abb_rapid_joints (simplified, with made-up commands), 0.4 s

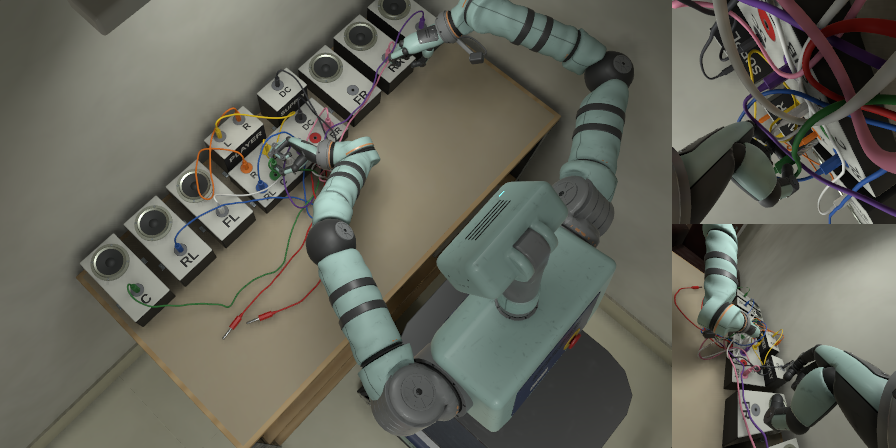R joints 55 84 -25 98 132 -66 -10, 563 -299 231, 16 20 -97, 61 75 26, 12, tips 14 22 91, 14 57 91, 6 37 62. L joints 108 4 -113 56 78 -114 82, 654 28 107, 29 92 -27, -96 29 -3, 1, tips 14 -31 90, 15 -51 92, 6 -38 52. Torso joints 161. Base. Camera 132 372 1421, 23 -24 -94, -73 -68 0
T_ROB_R: MoveAbsJ [54.8,84.4,-25.1,98.4,131.5,-65.8,-10.4], v10, fine, tool0;
T_ROB_R: g_MoveTo 12.1;
T_ROB_R: Set_thumb [14.3,22.1,90.9];
T_ROB_R: Set_index [14.3,56.8,91.4];
T_ROB_R: Set_middle [5.6,36.7,62.2];
T_ROB_L: MoveAbsJ [108.0,3.8,-112.5,55.5,78.1,-114.3,82.4], v10, fine, tool0;
T_ROB_L: g_MoveTo 1.2;
T_ROB_L: Set_thumb [14.1,-30.6,90.3];
T_ROB_L: Set_index [15.0,-51.1,91.7];
T_ROB_L: Set_middle [5.6,-37.7,52.3];
Set_torso [161.1];
Set_base [0.0,0.0,0.0];

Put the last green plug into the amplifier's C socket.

T_ROB_R: g_MoveTo 12.5;
T_ROB_R: Set_thumb [14.6,21.6,90.7];
T_ROB_R: Set_index [14.3,57.5,91.5];
T_ROB_R: Set_middle [5.6,36.7,62.1];
T_ROB_L: MoveAbsJ [107.3,3.5,-112.8,55.1,77.4,-113.9,82.6], v20, fine, tool0;
T_ROB_L: g_MoveTo 0.0;
T_ROB_L: Set_thumb [15.8,-41.1,84.4];
T_ROB_L: Set_index [17.1,-40.2,85.9];
T_ROB_L: Set_middle [5.5,-37.7,52.3];
Set_base [0.0,0.1,0.0];
